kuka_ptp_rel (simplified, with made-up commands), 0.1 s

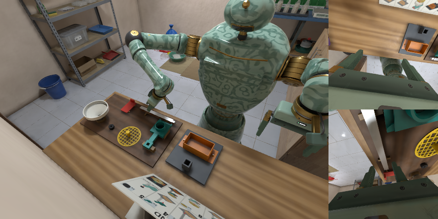R joints 127 47 -125 127 -134 114 -55, 436 -300 95, 2 -46 -89, 100 8 -1, 48. L joints 149 51 -112 105 159 -119 91, 481 264 301, 0 0 -100, 0 -100 0, 110. Torso joints 195. Base. Camera 869 160 719, -52 -45 -72, -60 80 -7

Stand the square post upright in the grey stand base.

; hold
